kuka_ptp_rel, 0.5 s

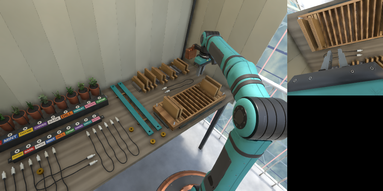R joints 23 2 96 0 82 -37, 628 -246 177, -1 0 -100, -23 97 0, 19. Base. Camera -26 397 805, 66 -27 -70, -36 -93 3

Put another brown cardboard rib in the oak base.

PTP_REL {A1 -9.52, A2 4.12, A3 -5.17, A4 0.01, A5 1.04, A6 9.52}
